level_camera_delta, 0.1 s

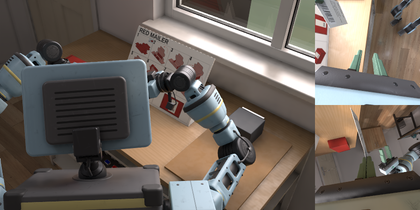R -94 758 995, -85 45 29, -37 -10 -92, 0. L -270 785 978, 41 91 -8, -71 26 -66, 30. Base. Camera 1009, 0 64 77, 100 0 0

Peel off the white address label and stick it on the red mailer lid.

R443503497505489494500 L502488508487474499495 B500500500
